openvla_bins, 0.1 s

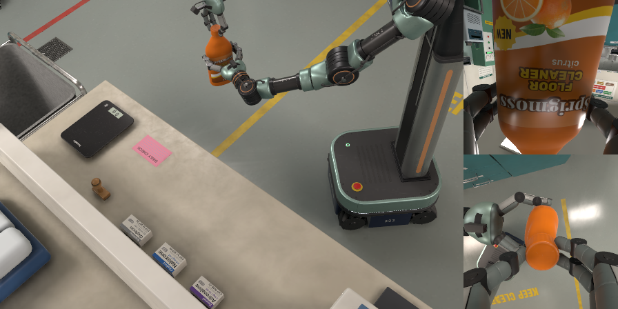R -52 -432 1800, 7 59 81, -60 -62 50, 30, tips 0 -23 145, 12 24 146, -12 24 146. L -44 -370 1887, -45 -68 57, -89 42 -20, 89, tips 0 57 146, 12 -49 146, -12 -49 147. Camera 1378, -10 -60 -80

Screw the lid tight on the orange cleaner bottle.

128 128 128 128 128 128 32 128 128 128 128 128 128 128 128 128 128 128 128 128 128 128 150 128 128 128 128 128 128 128 128 128
